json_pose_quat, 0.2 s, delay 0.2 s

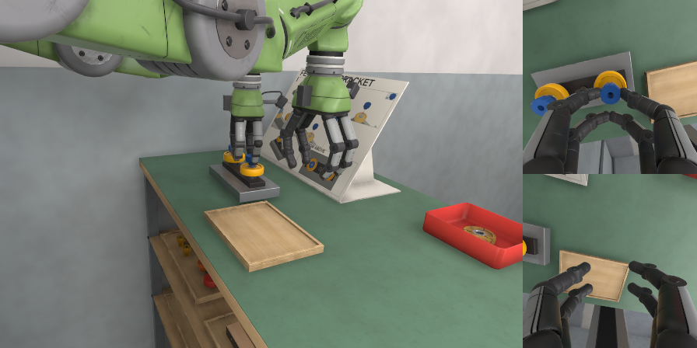R 500 -178 136, 0 0 -100, -24 -97 0, 54, tips 18 -35 146, 18 35 146, -18 35 146, -18 -35 146. L 579 30 89, 0 0 -100, -68 -74 0, 22, tips 19 19 146, 18 -19 146, -18 -6 141, -18 5 141. Base. Camera -46 -425 323, 79 51 -33, 56 -83 5
{"right": {"position": [0.500, -0.178, 0.136], "rotation": [0.000, 0.993, -0.122, 0.001], "gripper": 0.054, "thumb": [0.018, -0.035, 0.146], "index": [0.018, 0.035, 0.146], "middle": [-0.018, 0.035, 0.146], "ring": [-0.018, -0.035, 0.146]}, "left": {"position": [0.579, 0.030, 0.089], "rotation": [0.002, 0.931, -0.364, -0.002], "gripper": 0.022, "thumb": [0.019, 0.019, 0.146], "index": [0.018, -0.019, 0.146], "middle": [-0.018, -0.006, 0.141], "ring": [-0.018, 0.005, 0.141]}, "base": [0.000, 0.000, 0.000]}

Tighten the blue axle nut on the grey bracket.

{"right": {"gripper": 0.055, "thumb": [0.019, -0.036, 0.146], "ring": [-0.018, -0.036, 0.146]}, "left": {"position": [0.577, 0.027, 0.089], "rotation": [0.001, 0.956, -0.293, 0.000], "gripper": 0.009, "thumb": [0.019, 0.020, 0.146], "index": [0.018, -0.020, 0.146], "middle": [-0.018, -0.007, 0.141], "ring": [-0.018, 0.006, 0.141]}}
